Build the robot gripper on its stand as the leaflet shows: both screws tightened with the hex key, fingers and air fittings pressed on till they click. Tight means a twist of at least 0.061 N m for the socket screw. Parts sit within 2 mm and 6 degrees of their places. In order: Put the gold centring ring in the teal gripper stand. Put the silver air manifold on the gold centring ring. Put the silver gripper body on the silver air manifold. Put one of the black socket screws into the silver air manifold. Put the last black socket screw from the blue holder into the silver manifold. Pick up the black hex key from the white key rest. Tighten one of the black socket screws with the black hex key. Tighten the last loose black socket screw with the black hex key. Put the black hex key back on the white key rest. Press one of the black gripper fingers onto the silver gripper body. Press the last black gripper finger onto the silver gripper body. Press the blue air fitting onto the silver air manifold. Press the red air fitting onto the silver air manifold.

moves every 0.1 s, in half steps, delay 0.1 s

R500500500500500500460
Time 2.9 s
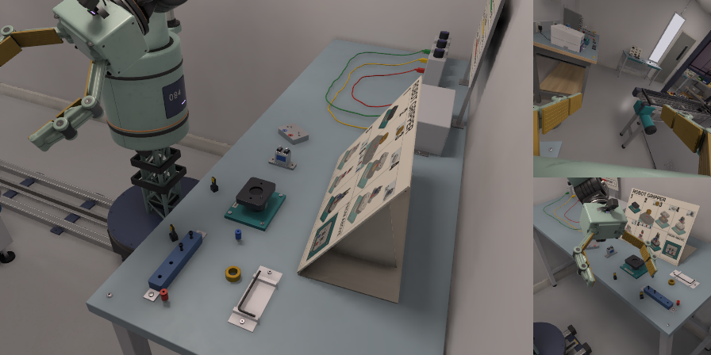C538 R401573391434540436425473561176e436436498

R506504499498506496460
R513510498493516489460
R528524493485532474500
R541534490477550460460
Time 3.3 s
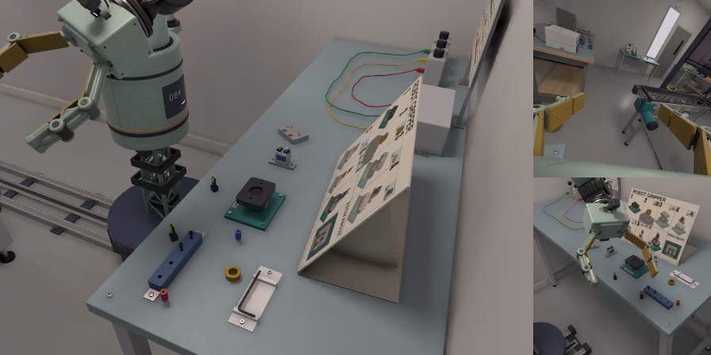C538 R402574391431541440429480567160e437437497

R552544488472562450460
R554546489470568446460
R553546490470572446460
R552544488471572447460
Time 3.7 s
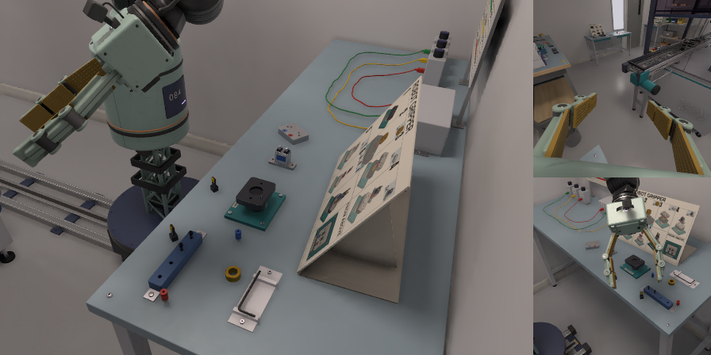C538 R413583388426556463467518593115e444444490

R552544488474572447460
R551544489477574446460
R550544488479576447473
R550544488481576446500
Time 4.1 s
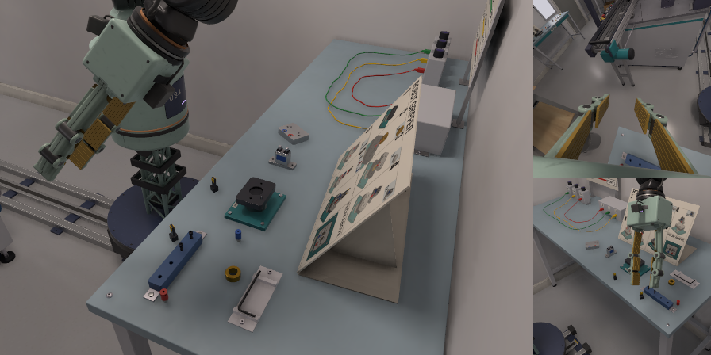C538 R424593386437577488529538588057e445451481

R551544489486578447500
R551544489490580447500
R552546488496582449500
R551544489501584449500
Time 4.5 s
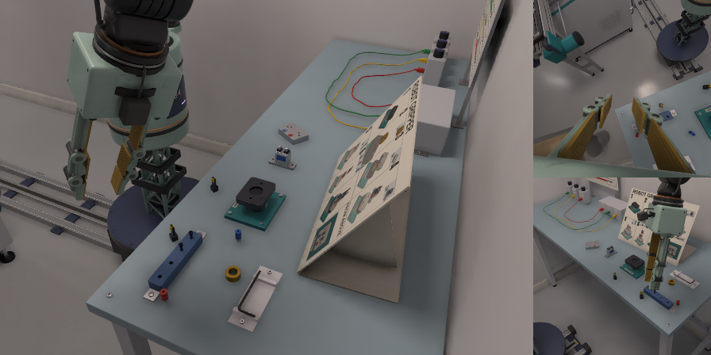C538 R435602384465593508582526550052e438457472

R551544489505584449500
R552544488510584450500
R552546488516584451500
R552546488522584453500
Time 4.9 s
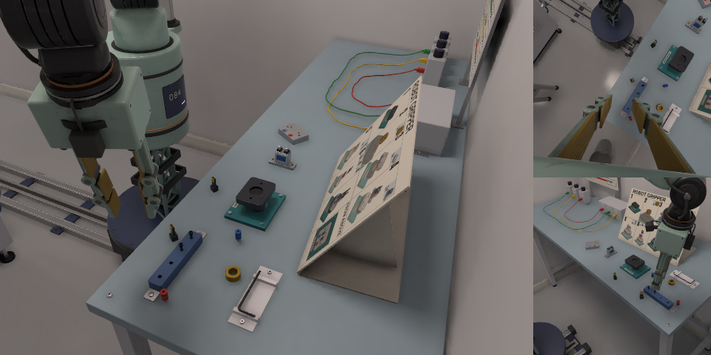C538 R447611381505598521600496492052e426464462

R552546488526584455500
R552544488530584455500
R551546489536582457500
R550546488541580457500
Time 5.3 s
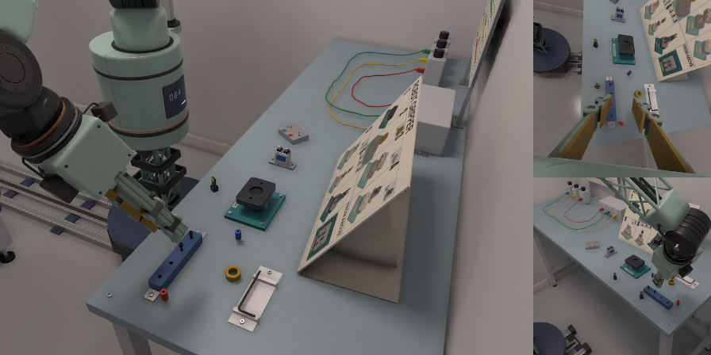C538 R459621378545586523573479435052e415474453

R551548489544578459500
R551548489545574462500
R542542493536558468500
R528532496524538480500
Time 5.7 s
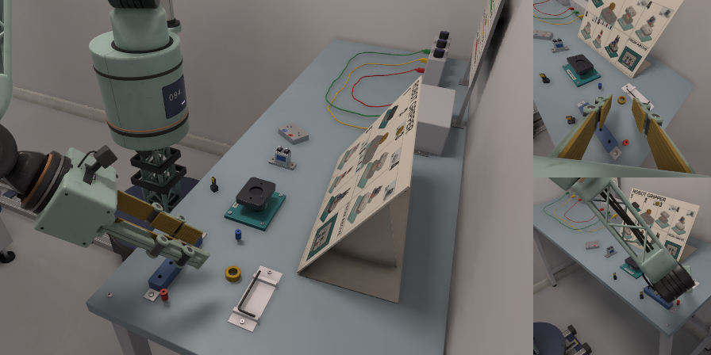C538 R470631376575565514525493403052e406487444

R513518498512520488500
R506512501506510494500
hold
hold
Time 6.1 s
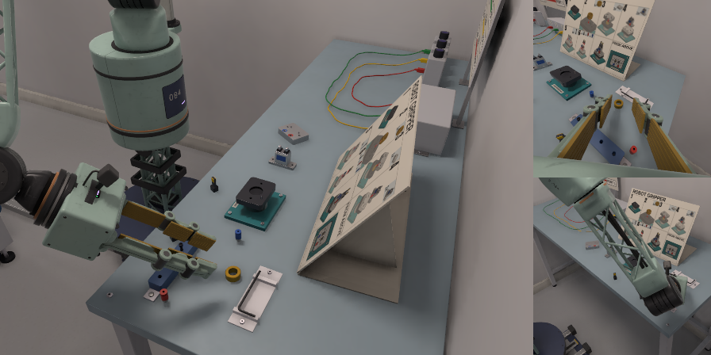C538 R473634375581558509511500401052e404492440

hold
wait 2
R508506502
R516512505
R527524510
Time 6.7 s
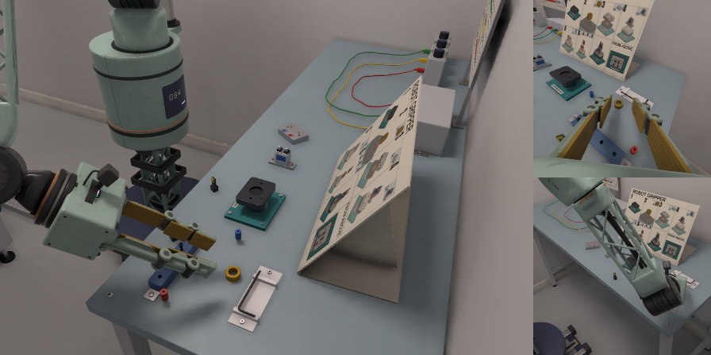C538 R474634375581558509511500401052e404493440

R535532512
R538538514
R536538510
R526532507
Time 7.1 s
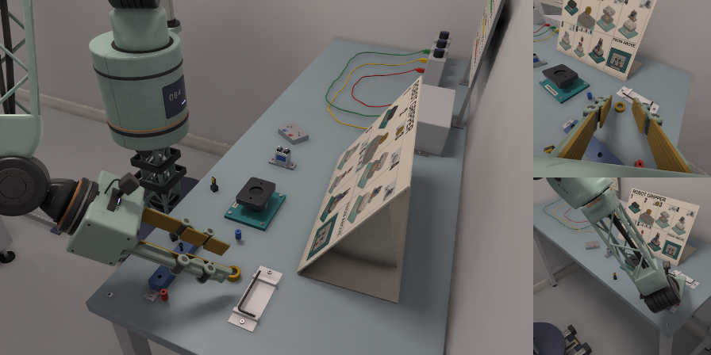C538 R481641377581558509511500401052e409496439

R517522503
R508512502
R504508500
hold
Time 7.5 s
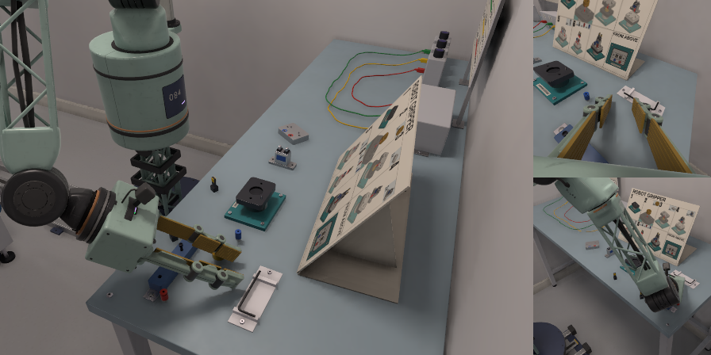C538 R485646378581557509511500401052e412500437

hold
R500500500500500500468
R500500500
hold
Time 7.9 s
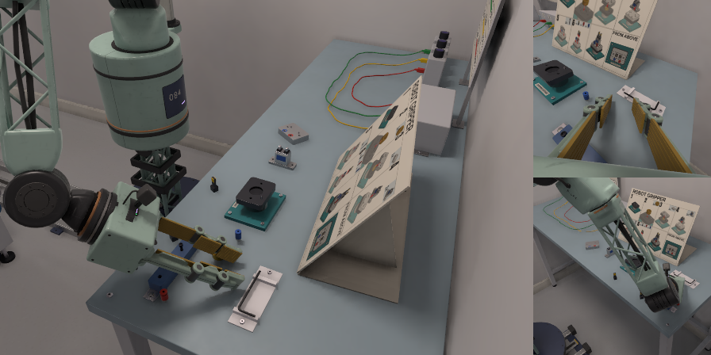C538 R485646378581558509511500401048e412500437

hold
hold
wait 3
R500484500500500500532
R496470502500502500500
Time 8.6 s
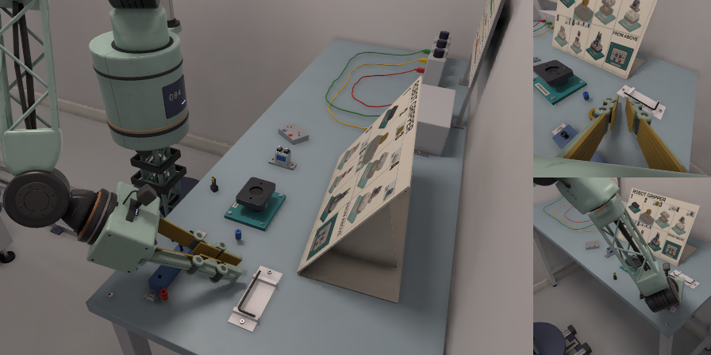C538 R485646378581558509511500401020e412500437

R483458516500508500500
R468458529500514500500
R448464550500524500500
R436478562500532500500
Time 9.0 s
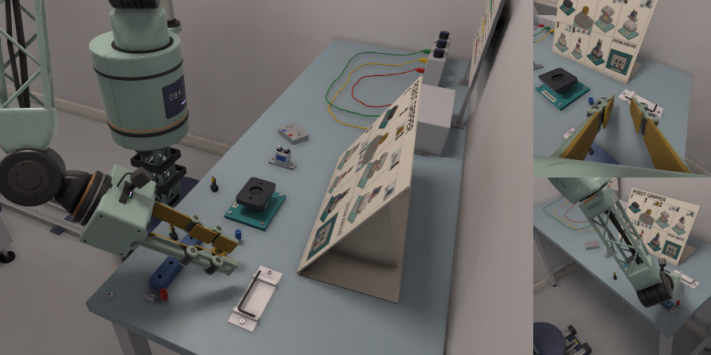C538 R482639382582557504505500400048e410491441

R453498553500526500500
R477512533502514501500
R497516512
R499508506502500501500
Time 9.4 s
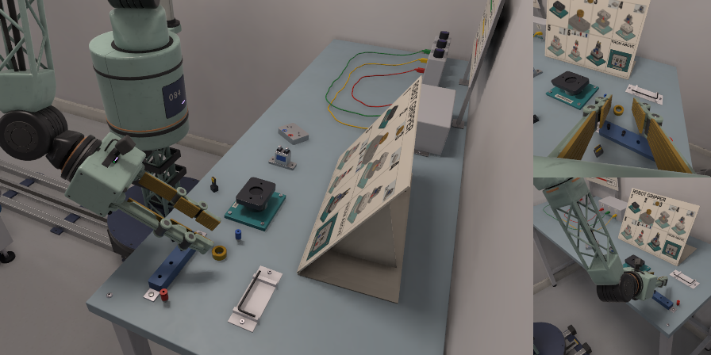C538 R472637392581557487485499401052e403480448

hold
hold
hold
hold
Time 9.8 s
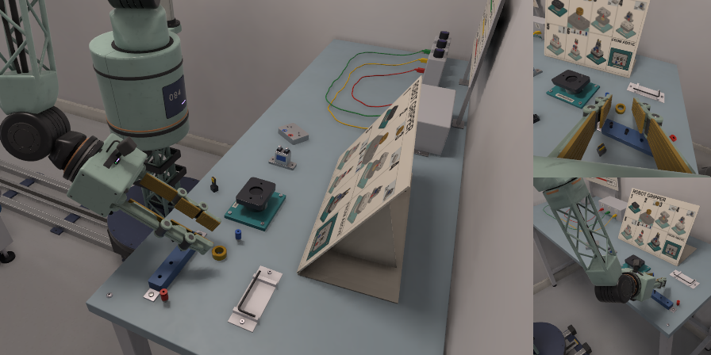C538 R472638393581557487485499401052e403480448

hold
R506506499
R510514499
R517526499
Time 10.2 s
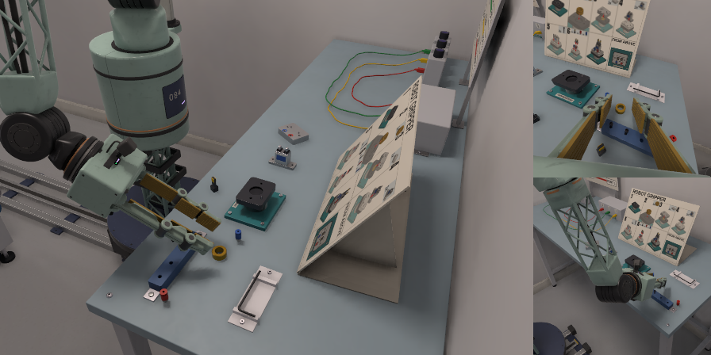C538 R472639393581557488485499401052e404481447

R520532498503500499500
R518530497
R513520498500500500500
R507510500
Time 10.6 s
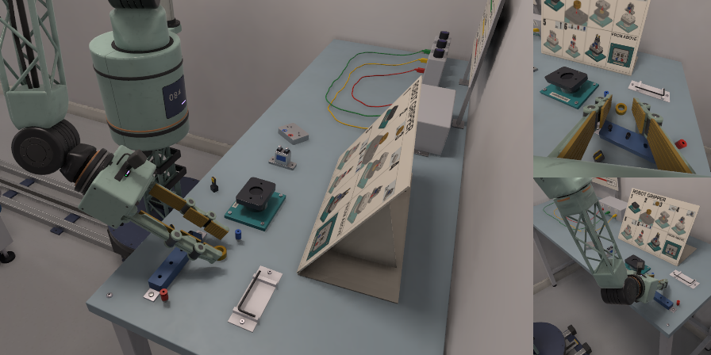C538 R476645392581557489486501401052e406486444

R503506499
R502504501
hold
hold
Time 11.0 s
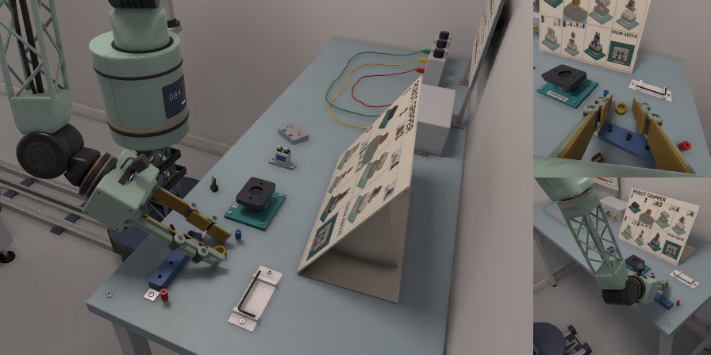C538 R477646392581557489486500401052e407487443

R500498500500500500468
hold
hold
hold
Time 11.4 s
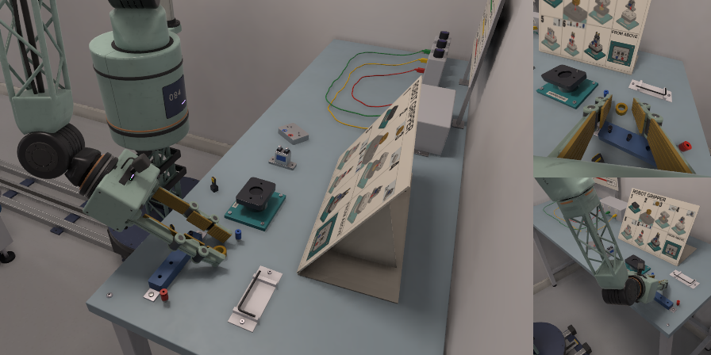C538 R477646392581557489486500401051e407487443

hold
hold
hold
hold
R500488500
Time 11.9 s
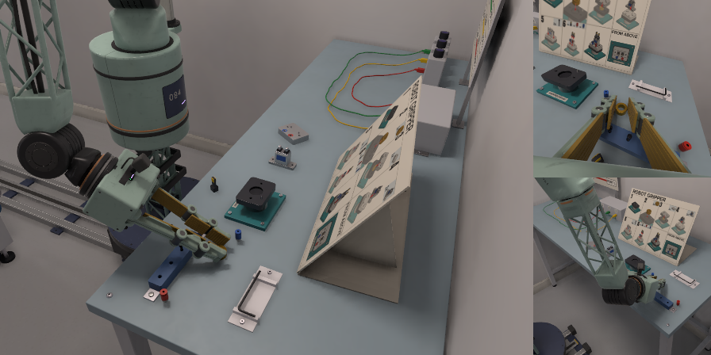C538 R477646392581557489486500401029e407487443

R501472503
R507458519500502500500
R518452539
R531448564500504500500
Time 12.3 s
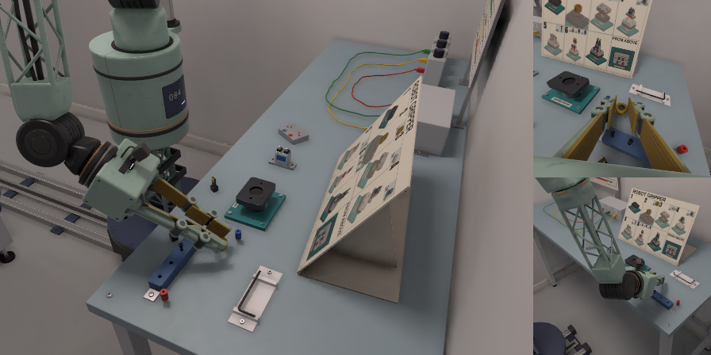C538 R478640395581557487485500401029e408483446

R540446583502504501500
R546452594502504501500
R548460598503504499500
R548476598503504499500
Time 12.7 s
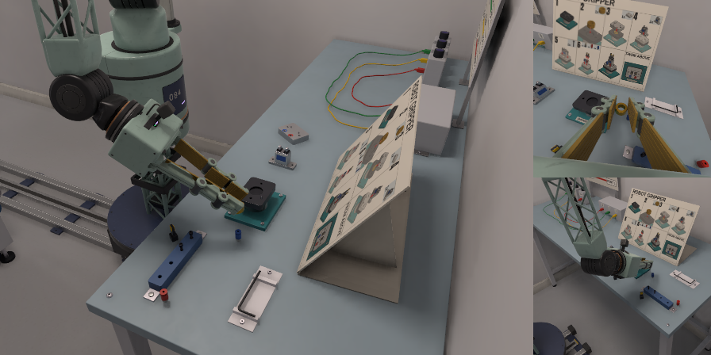C538 R487629412580558483479499402029e415468457

R543492590503502499500
R530510561501500498500
R515520528
R506518509
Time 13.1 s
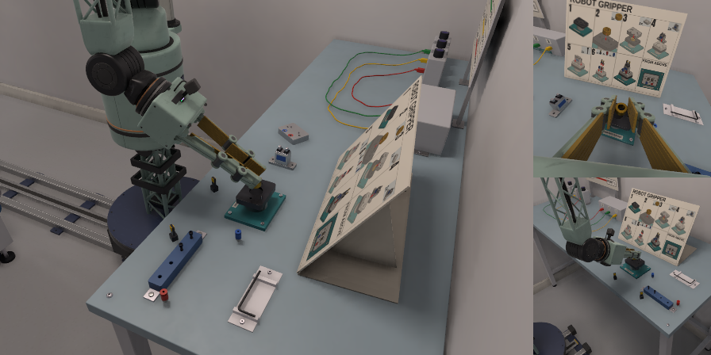C538 R495628428579558480476499403029e424462464

R502510504
hold
R498502499
hold
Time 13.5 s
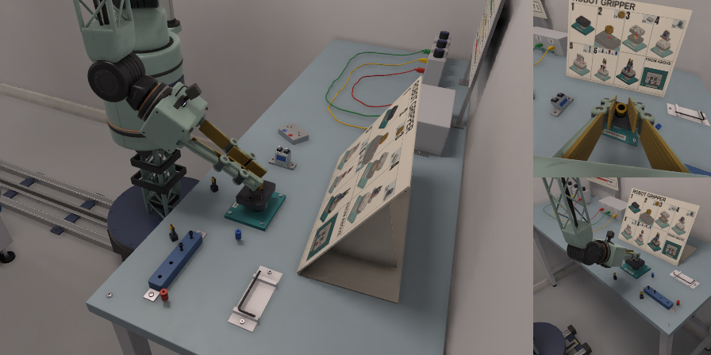C538 R495630428580558482477500403029e425465461

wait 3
R500504500
R500508500
R500510500
R500510500500502500500
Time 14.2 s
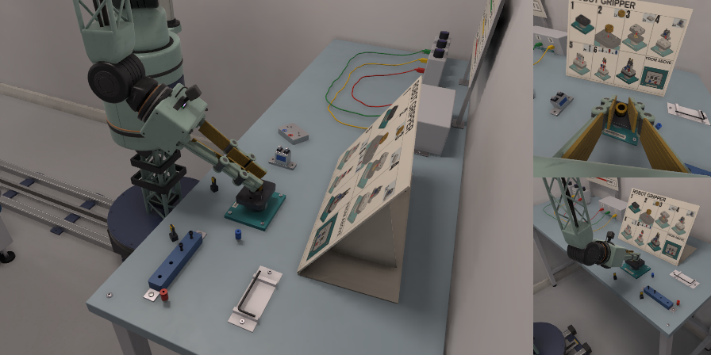C538 R495631428580558482477500403029e425466461

R500510500
R500510500
R500510500
R500508500
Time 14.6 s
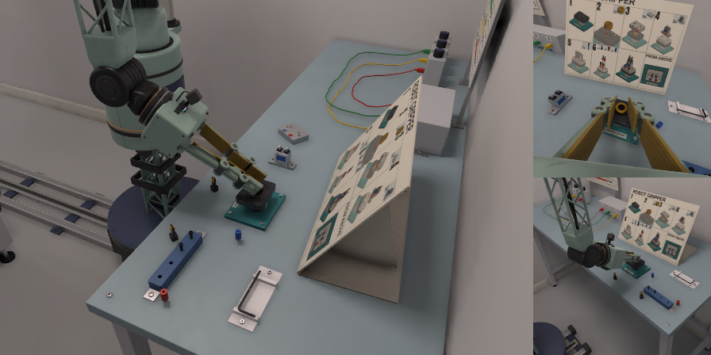C538 R495634428579558481476500403029e426468459

hold
R500502500
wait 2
R500502500500500500515
R500502500500500500512
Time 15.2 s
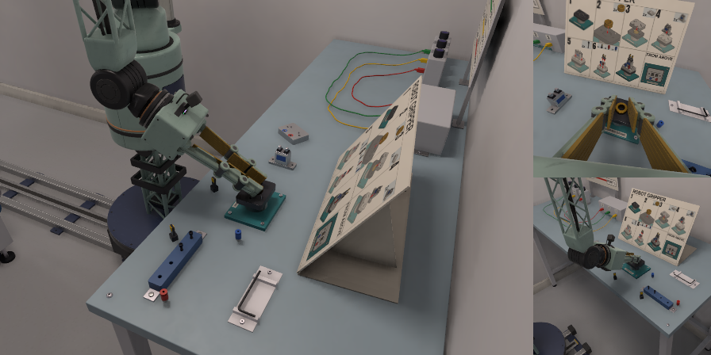C538 R495635428579558481476500403029e426469458

hold
hold
hold
hold
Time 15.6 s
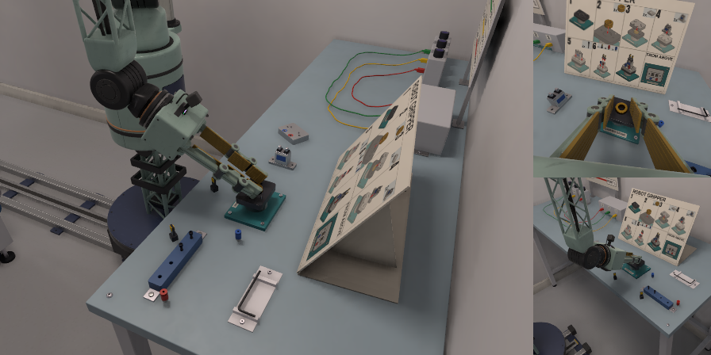C538 R495635428580557481476500403041e426469458

R494496501
R483488504
R480480518500494500500
R483476539500488500500
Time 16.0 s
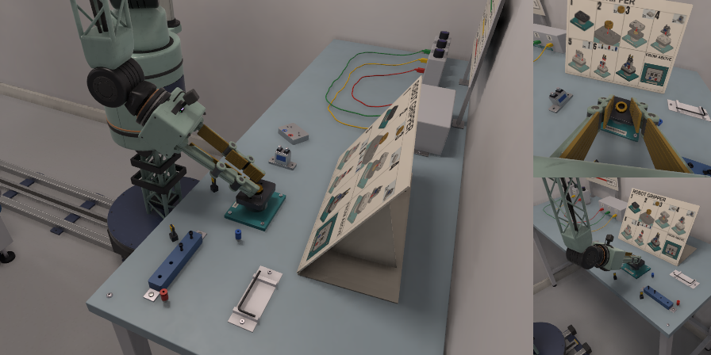C538 R493633429580558481477500403041e424468459

R497474566502478501540
R511474593502468501540
R523480608501462498540
R528484614501460498540
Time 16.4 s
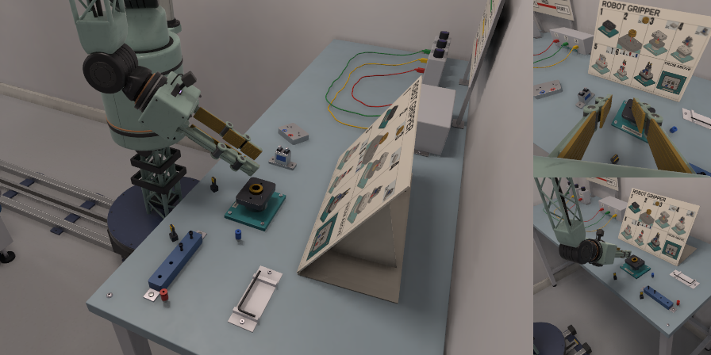C538 R493628444581558494493499400058e422462463

R530488615503458499540
R532492616503458499527
R536498614503458499500
R540504611504460498500
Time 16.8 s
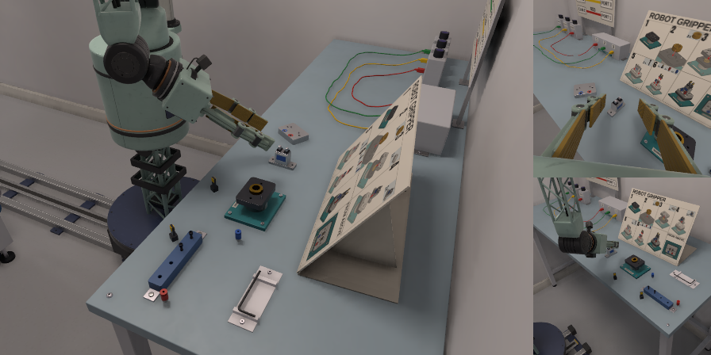C538 R500626468580558516520499402081e429459467

R542512611504462498500
R544522607503464499500
R549534600503468499500
R549548589503474499500
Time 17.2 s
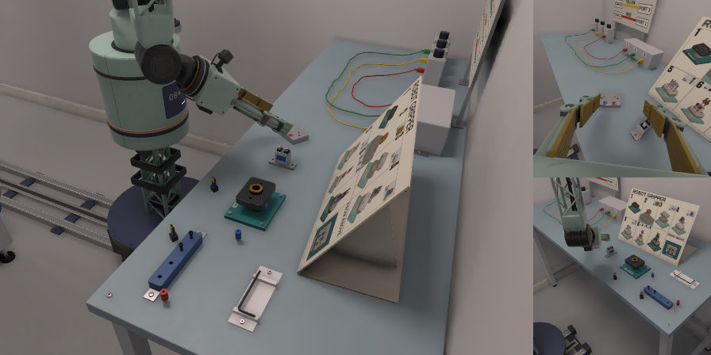C538 R510629491573558536544499410106e442461469

R541552563501482498500
R528540538501490498500
R514524516
R506512506
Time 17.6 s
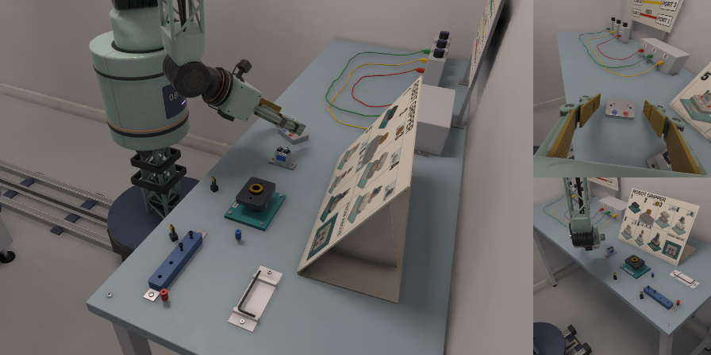C538 R517638502569557544554500416106e457471467

R503506502
hold
hold
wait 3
R505506503500498500500
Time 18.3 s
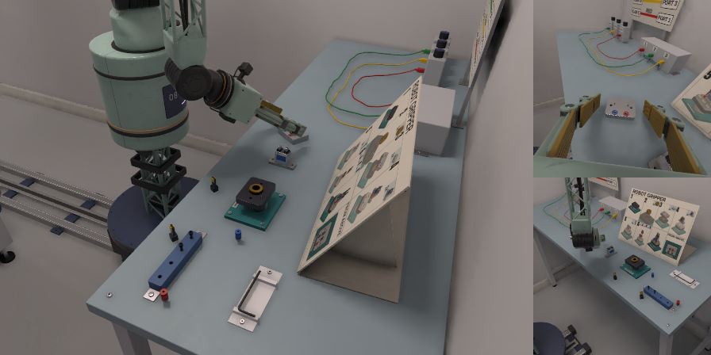C538 R518639503569557544553500415106e459473466

R510514506
R515526509
R516532512
R515530509
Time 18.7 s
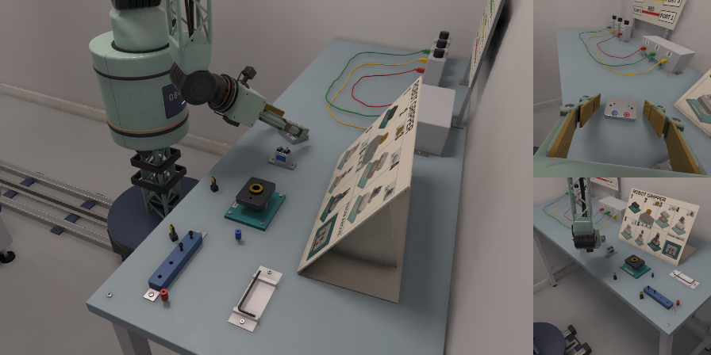C538 R520643504569557545554500416106e462476465

R512522507
R507512504
R503506502
hold
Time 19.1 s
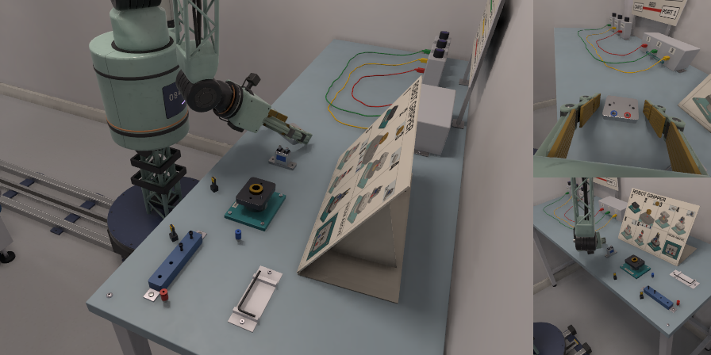C538 R522647505569557545554500416106e466481463

hold
R499500502500500500464
hold
hold
hold
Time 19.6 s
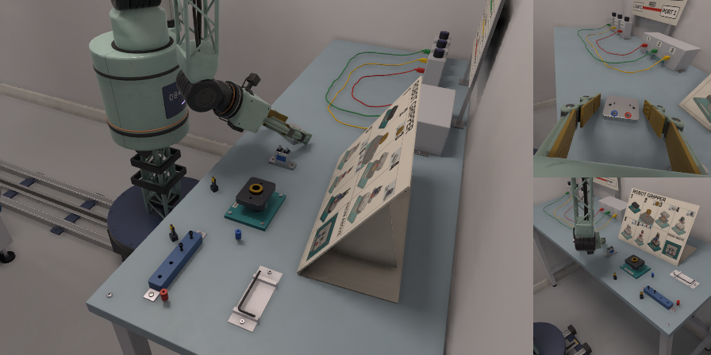C538 R522647506569557544554500416100e466481463

hold
hold
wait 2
R500488500
R499474497
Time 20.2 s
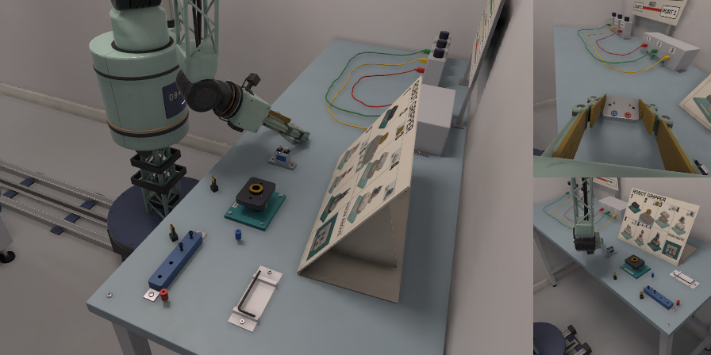C538 R522647506569557544554500416079e466481463

R497458489499504502500
R493448477500508500500
R484442450500518500500
R476442424501526498500
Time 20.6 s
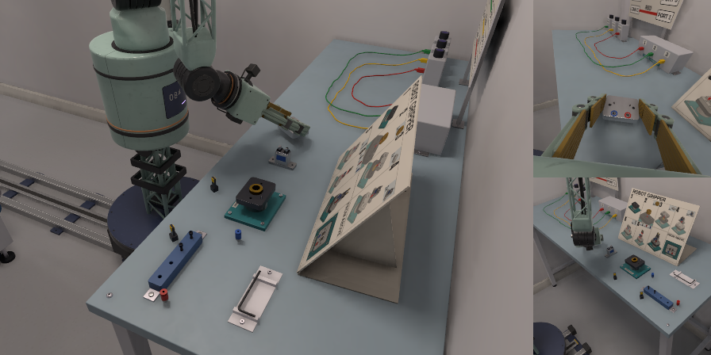C538 R522640503570558542552500414079e463473468

R470450411501532498500
R470462404501536498500
R470470399498538499500
R470474397498540499500
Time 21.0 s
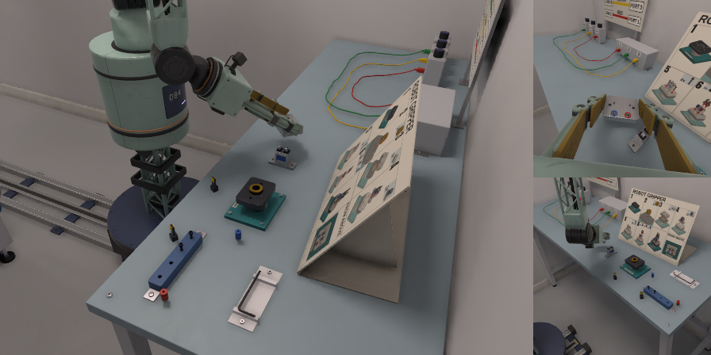C538 R516629486577557526532501405079e448463470

R468480396498540499500
R466484395498540499500
R467490393497540501500
R467492393499542502500
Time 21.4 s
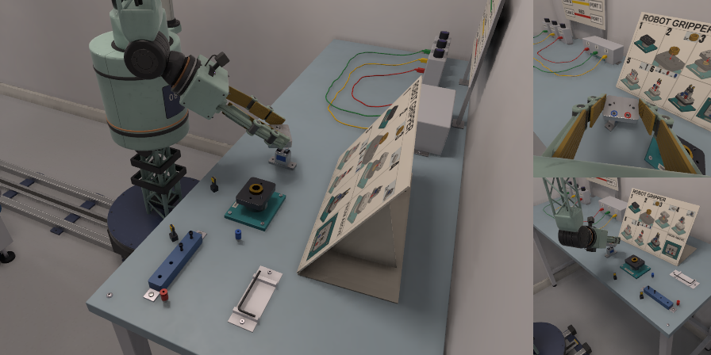C538 R508625464582557504505501400079e436459470

R467498393499542502500
R466504395497542501500
R469516401497540501500
R472524412497536501500
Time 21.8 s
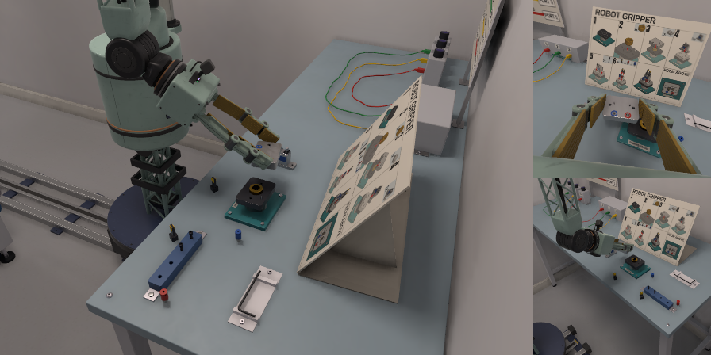C538 R501624442580557482477501403079e430458469

R480526441496526502500
R491524469498516503500
R497516489
R500508496
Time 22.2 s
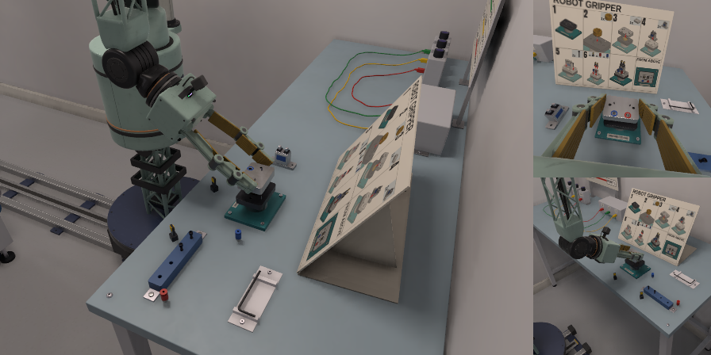C538 R496629429575557468460500408079e430463465

R500502500
hold
hold
hold
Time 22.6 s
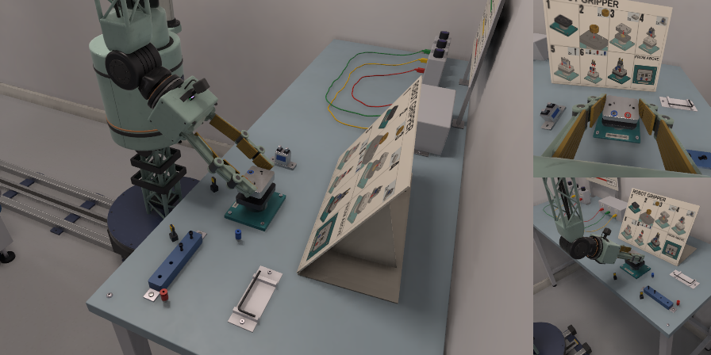C538 R496630428574558467459500409079e432463464

hold
R500502500
R500504500
R500508500498502499500
R500510500
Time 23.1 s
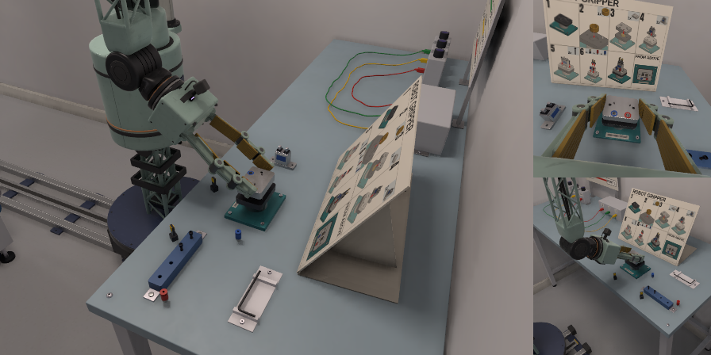C538 R496631428574558467459500409079e432464464

R500512500
R499512502
R499510502
R498510499
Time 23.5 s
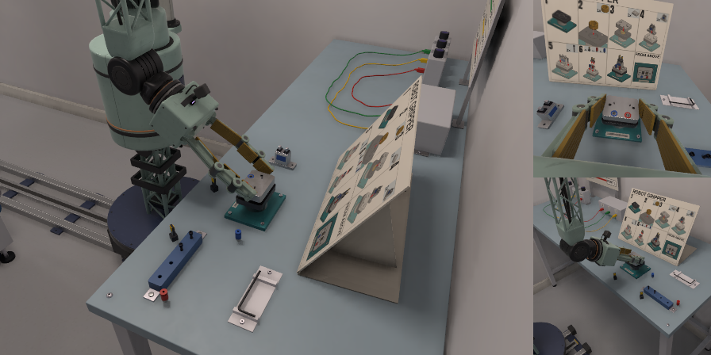C538 R496633428574557466458499409079e432466462

hold
R500502500
hold
hold
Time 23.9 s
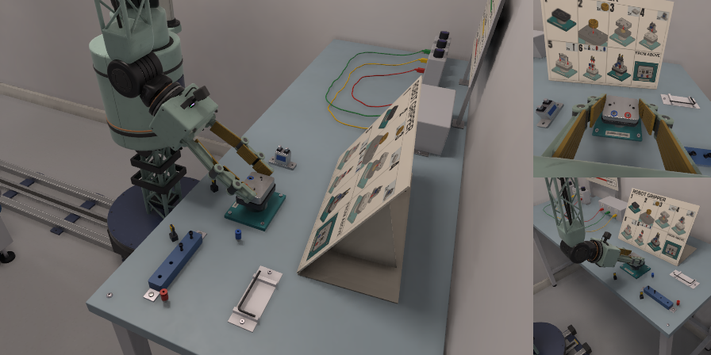C538 R496634428574557466458500409079e432468460

R500500500500500500500
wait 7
R500500500500500500514
R500500500500500500511
hold
hold
hold
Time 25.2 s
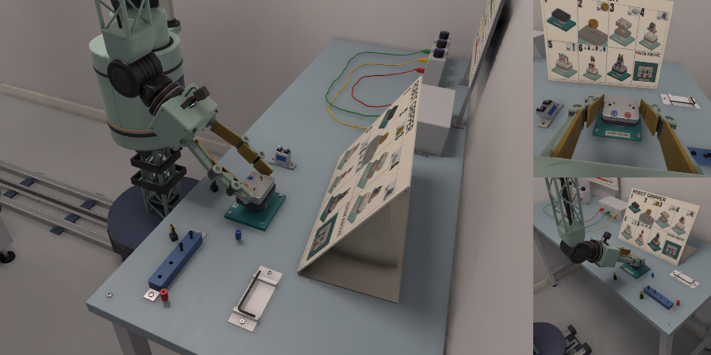C538 R496634428574557466458500409092e432468460

R493496503
R483488508
R474474515500496500500
R470462522502490501500
